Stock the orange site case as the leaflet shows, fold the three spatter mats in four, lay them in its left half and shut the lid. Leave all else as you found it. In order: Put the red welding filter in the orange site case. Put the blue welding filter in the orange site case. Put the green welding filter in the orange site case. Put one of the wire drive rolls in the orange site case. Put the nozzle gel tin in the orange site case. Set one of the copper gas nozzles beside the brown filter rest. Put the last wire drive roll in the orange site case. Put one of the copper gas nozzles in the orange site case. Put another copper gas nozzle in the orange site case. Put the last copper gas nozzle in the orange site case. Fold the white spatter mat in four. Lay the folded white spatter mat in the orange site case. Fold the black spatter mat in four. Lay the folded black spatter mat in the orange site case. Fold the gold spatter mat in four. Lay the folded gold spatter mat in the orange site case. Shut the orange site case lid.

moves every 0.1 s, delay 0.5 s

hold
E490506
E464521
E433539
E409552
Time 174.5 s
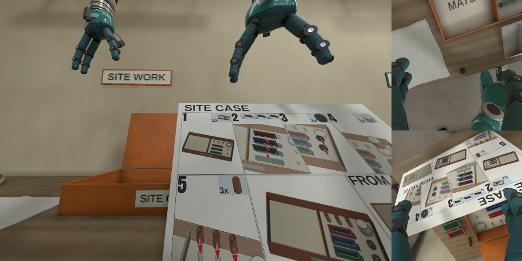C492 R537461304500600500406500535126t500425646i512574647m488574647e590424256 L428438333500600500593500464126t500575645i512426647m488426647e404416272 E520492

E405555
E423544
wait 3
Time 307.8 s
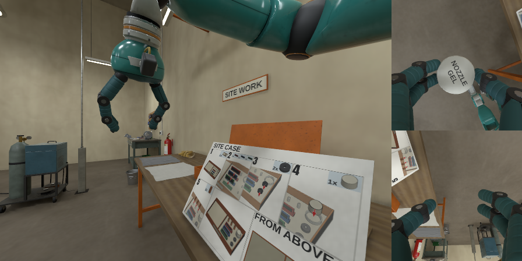C500 R468496318476591535418500443059t500462645i512538647m488538647e554452311 L414485286497593537600500509044t500531645i512470646m488469647e387446197 E470500

B501494500
B501495500
hold
B500498500
hold
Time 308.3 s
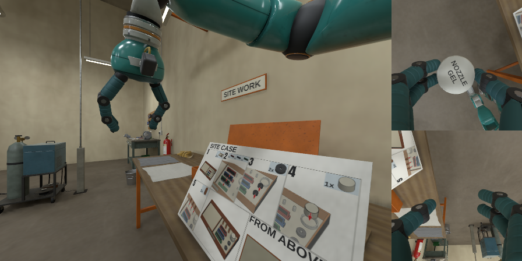C500 R468496318476591535418500443059t500462645i512538647m488538647e554452311 L414485286497593537600500509044t500531645i512470646m488469647e387446197 E470500

hold
hold
hold
hold
hold
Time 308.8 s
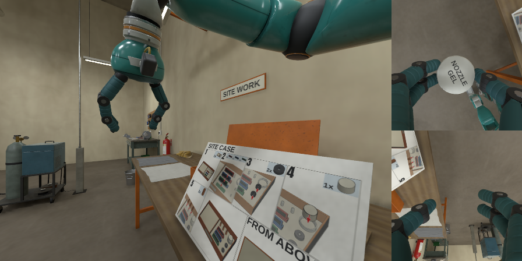C500 R468496318476591535418500443059t500462645i512538647m488538647e554452311 L414485286497593537600500509044t500531645i512470646m488469647e387446197 E470500

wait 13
Lt500485496m500515496 E500501
E492516
E478541
E465564
E461569
E471552
hold
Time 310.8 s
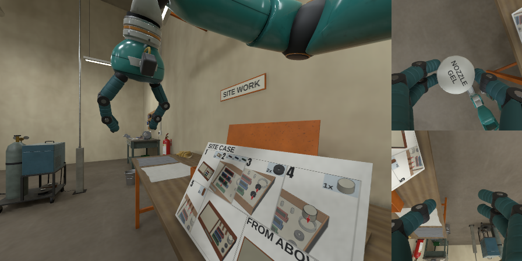C500 R468496318476591535418500443059t500462645i512538647m488538647e554452311 L414485286497593537600500509044t500531645i512470646m488469647e387446197 E470500

hold
hold
hold
hold
hold
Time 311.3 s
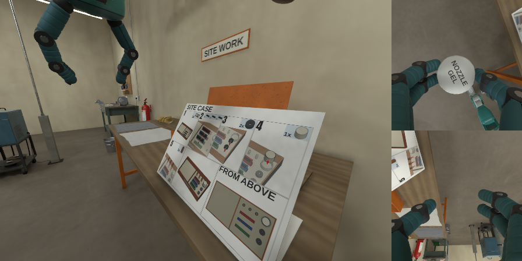C516 R454488311471591531427500431059t500462645i512538647m488538647e540444318 L405478272491593536597500523044t500531645i512470646m488469646e392439179 E461516

hold
B495496500
B485489501
B476481502
B473479503
B478483502
B489492501
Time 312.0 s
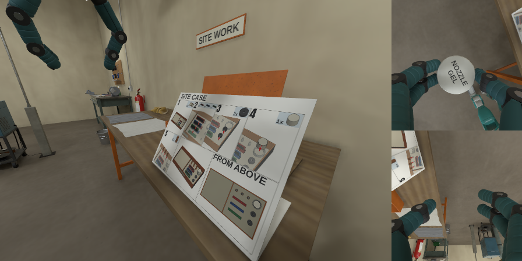C518 R452487310471591531429500430059t500462645i512538647m488538647e538443319 L404477270490593536597500526044t500531645i512470646m488469646e393438177 E460518

hold
hold
hold
hold
hold
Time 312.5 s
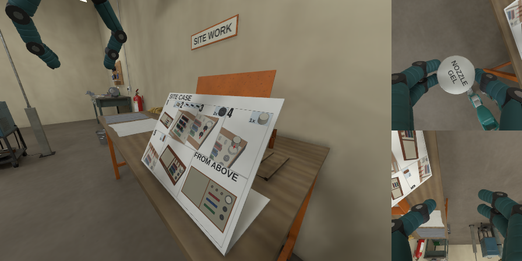C518 R452486310470590531429500430059t500462645i512538647m488538647e537443319 L404476270490593536597501526044t500531645i512470646m488469646e392438177 E460518

hold
hold
hold
hold
hold
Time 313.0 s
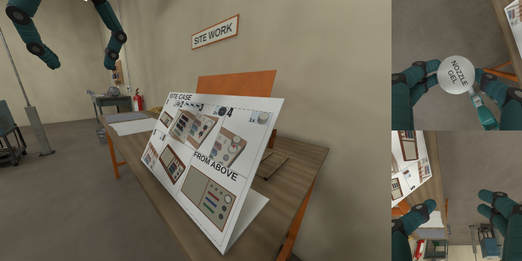C518 R452487310470591531429500430059t500462645i512538647m488538647e538443319 L404477270490593536597500526044t500531645i512470646m488469646e393438177 E460518

Rt500495501i500504501m500504501 L500500500
Rt500484503i500515502m500514502
Rt500472502i500523502m500528502
Rt500471499i500530498m500529499
Rt500482498i500522498m500518498
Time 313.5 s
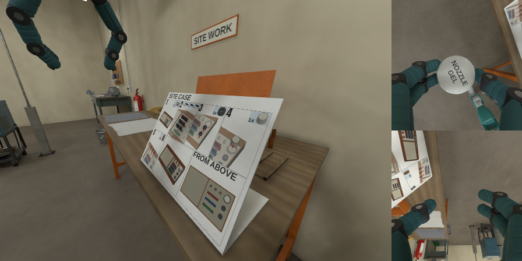C518 R452487310471591531429500430059t500462645i512538647m488538647e538443319 L404477270490593536597500526044t500531645i512470646m488469646e393438177 E460518

Rt500491498m500511497
Rt500495499i500505499m500506499
Rt500496499
Rt500497499
Rt500501500m500499500
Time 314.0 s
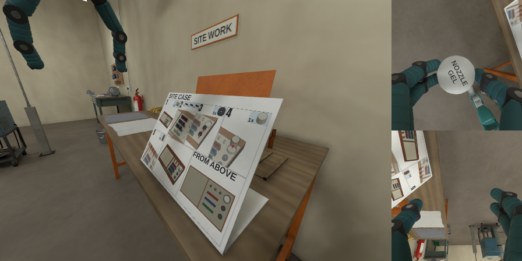C518 R452487310471591531429500430109t500436648i512561649m488563649e538443319 L404477270490593536597500526044t500531645i512470646m488469646e393438177 E460518

R504500503499503501500t500501500i500499500
R508499506499507502500t500503500i500497500m500497500
R513497509498511504500t500503501i500498501m500498501
R517495512497515505500t500502500i500498500m500498500
R519495513497517505500t500501500m500499500
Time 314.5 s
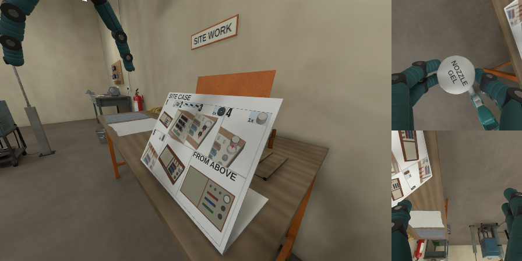C518 R452487310471591531429500430126t500425646i512574647m488574647e538443319 L404477270490593536597500526044t500531645i512470646m488469646e393438177 E460518

R519496513497517505500t500505501i500496501m500496501
R519496513497516506500t500503499i500497499m500497499
R519495514497516506500t500502500i500499500m500498500
R519495514497517505500t500499499i500500499m500500499
R518496513496517505500t500499500i500499500m500499500
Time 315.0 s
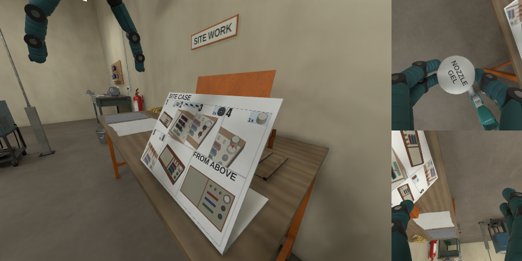C518 R457486314471590532419494442126t500428646i512571647m488571647e544443320 L404477270490593536597500526044t500531645i512470646m488469646e393438177 E460518

R518496513496517505500t500504501i500496501m500496501
R519496513497517505500t500504500i500496500m500496500
R519495514497516505500t500504499
R519495514497516505500t500502499i500497499m500497499
R519496514497517505500t500502499i500497499m500497499e518496497
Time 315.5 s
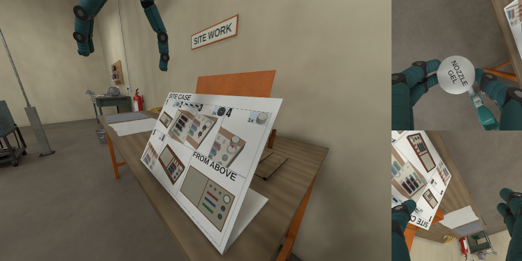C518 R468483321472589537406482471119t500431646i512568647m488568647e554443321 L404477270490593536597500526044t500531645i512470646m488469646e393438177 E460518

R519496513497517506500t500503500i500496500m500496500
R518495513497516506500t500503500i500496500m500496500
R518495513497516505500t500503500i500495500m500495500
R519495514497517505500t500503500
R519496514497517505500t500503500i500495500m500496500
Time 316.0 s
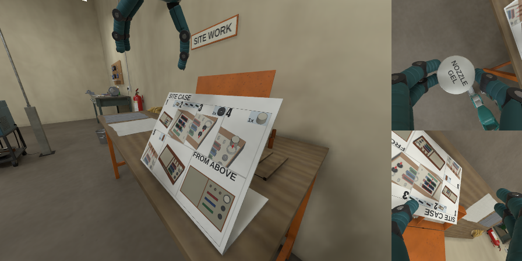C518 R478481329475588539404472502110t500436646i512563647m488563647e564443321 L404477270490593536597500526044t500531645i512470646m488469646e393438177 E460518

R520497513497517506500t500503500i500497500
R522498511498517506500t500503500i500496500m500496500
R525499510499516506500t500504500
R528501510499516506500t500504500i500497500m500497500
R529502509499516507500t500504500m500498500
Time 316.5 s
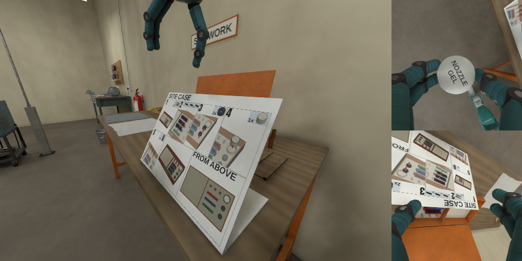C518 R489478336478588542413463533099t500440645i512557647m488556647e574442319 L404477270490593536597500526044t500531645i512470646m488469646e393438177 E460518

R528502509499516507500t500504500i500497500m500497500
R528502509499517507500
R529503509499517506500t500501500i500498500m500497500
R529503509500516506500t500505500i500495500m500495500
R528502509500516507500t500503500i500496500m500497500
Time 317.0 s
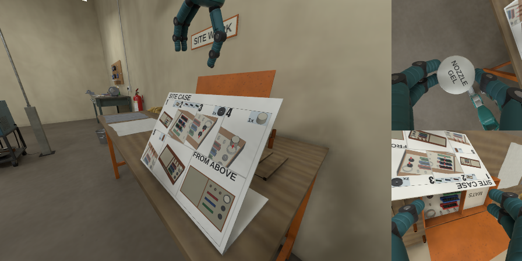C518 R500477342481587545431456557091t500444645i512552647m488552647e585443316 L404477270490593536597500526044t500531645i512470646m488469646e393438177 E460518

R528502509499517507500t500504500m500498500
R529502509499517506500t500501500i500498500m500497500
R529502509499516506500i500498500m500498500
R528502509500516507500i500498500m500498500
R528503509500517507500t500505500i500495500m500495500
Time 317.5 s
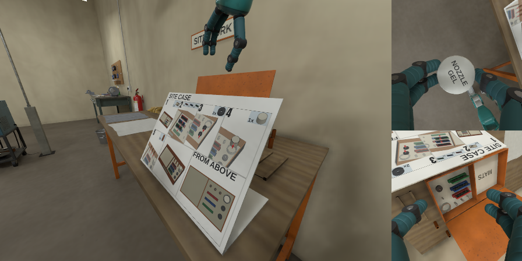C518 R517479347485585550460449576082t500449645i512549647m488548646e599444310 L404477270490593536597500526044t500531645i512470646m488469646e393438177 E460518

R528503508499516507500i500496500m500496500
R529503509499516507500
R529502509499517507500i500498500m500498500
R529502509499517506500t500506500i500495500m500495500
R528502509500516506500t500501500i500499500m500499500
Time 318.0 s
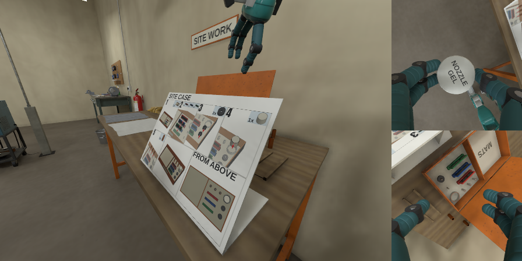C518 R533480352489584553493446584075t500452645i512545646m488545646e610444301 L404477270490593536597500526044t500531645i512470646m488469646e393438177 E460518

R528502509500516507500t500504500i500497500m500497500
R528502509499516507500e510503488
R526503511500516507500t500503500i500497500m500497500
R524504513501516507500t500502500
R523506514501517507500t500503500i500498500m500498500
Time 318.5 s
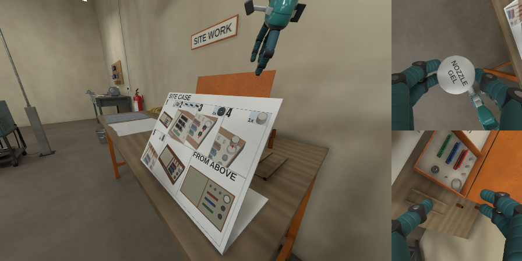C518 R549481357495584554526449582065t500458645i512540647m488540646e618444292 L404477270490593536597500526044t500531645i512470646m488469646e393438177 E460518

R522506514501517507500i500498500m500498500
R521506515501516508500t500503500i500498500m500498500
R521505515501516508500i500498500m500498500
R521505515501516508500t500503500i500498500m500498500
R521506515501516507500i500498500m500498500
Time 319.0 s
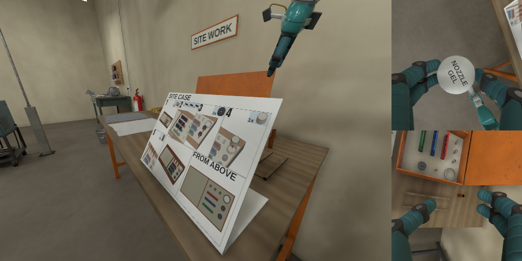C518 R564483362500583555555454569057t500462645i512537647m488536647e622444286 L404477270490593536597500526044t500531645i512470646m488469646e393438177 E460518

R521506515501516507500t500503500i500498500m500498500
R520506515502516508500i500498500m500498500
R521506515502516508500t500502500i500498500m500498500
R521506515501516507500t500506499i500495499m500495499
R521506515501516507500t500501500i500499500m500499500
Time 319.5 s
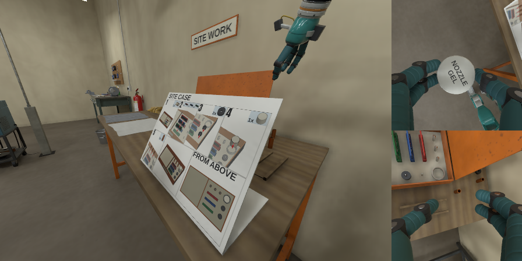C518 R575486370505583556580463547051t500466646i512534647m488534647e623444284 L404477270490593536597500526044t500531645i512470646m488469646e393438177 E460518

R520506515502516508500t500504499i500497499m500497499
R520505515502516508500t500500501i500498500m500498500
R521505515501516507500t500502500
R521506515501516507500
R521506514501516508500t500502499
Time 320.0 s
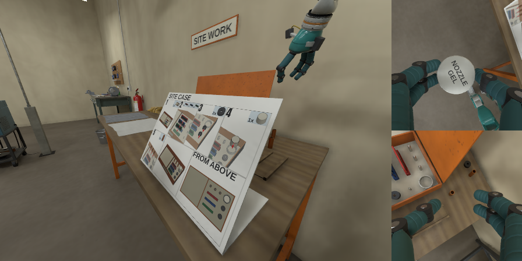C518 R587489378510583555595475520044t500470645i512531646m488531646e623444285 L404477270490593536597500526044t500531645i512470646m488469646e393438177 E460518

R518505513501514507500t500506499i500497500m500497500
R516504511501512505500t500499500i500500501m500500501
R512503509501509504500t500502500i500498500m500498500
R508502506501506503500t500499501i500498500m500498500
R504501503501504502500t500502500
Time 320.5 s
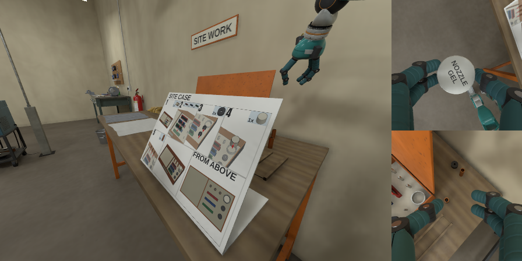C518 R599492386515583554599489490038t500473645i512528646m488528646e621444288 L404477270490593536597500526044t500531645i512470646m488469646e393438177 E460518

R502500501t500506499i500495499m500495499
Rt500499500i500499500m500499500
hold
R500501500 L500501500
R499507501499500499500e498503502 L499507501499500499500e495510504
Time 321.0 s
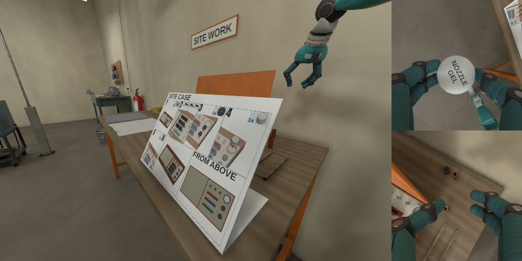C518 R606494392517584552595500470034t500475645i512526646m488526646e619445291 L404477270490593536597500526044t500531645i512470646m488469646e393438177 E460518

R499515501498500499500e495505504 L498516502e488524509
R498523501498500499500e492507503 L498526502498500499500e483537512
R500526501e491507500 L498527501e482540511
R501526500500500500500e490508498 L500525500500500500500e484540509
R502522499e491509497 L501521499e487537509
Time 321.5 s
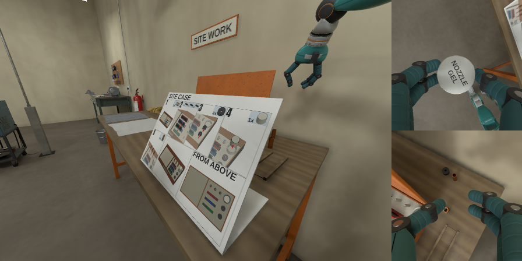C518 R607495392517584552595500469032t500475645i512524646m488524646e619445291 L404477270490593536597500526044t500531645i512470646m488469646e393438177 E460518

R501519499e492509497 L501517499e490533508
R501517500e492509497 L501516499e492530508
R501516500e492511497 L501515499e493528508
R501518499501500501500e492512497 L501517499500500501500e493530508
R501519499e493513497 L501517499e494531508
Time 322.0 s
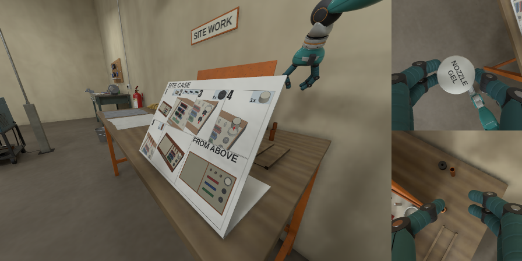C518 R606496393519585549595497469032t500475645i512524646m488524646e615437293 L403479271492594534597499526044t500531645i512470646m488469646e385445183 E460518

R501518499e493513498 L501516499e495530508
R500517500501500501500e493512498 L501516500501500500500e495528507
R501516500e493512498 L501516500e496528507
R501513500e493512498 L500513499500500501500e496527509
R501508499e494510497 L500507499500500501500e498522510
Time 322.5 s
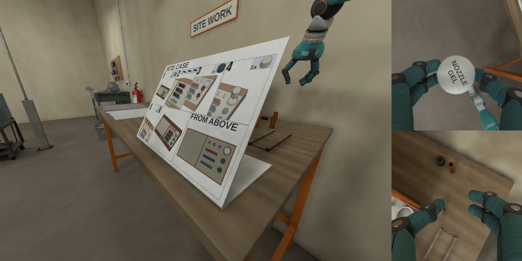C518 R605491394518584550595498469032t500475645i512524646m488524646e609428293 L402474272492594534597499526044t500531645i512470646m488469646e379447188 E460518

R500503500501500501500e496503498 L501501500e499512507
R500500500 Le500503504
R500500500500500500500
hold
hold
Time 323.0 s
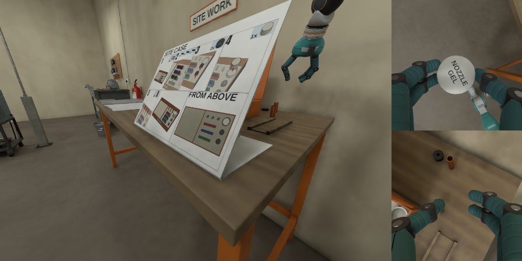C518 R604487395517584551595499469032t500475645i512524646m488524646e604423293 L401470273491593535597500526044t500531645i512470646m488469646e375450194 E460518

E528500
hold
hold
hold
hold
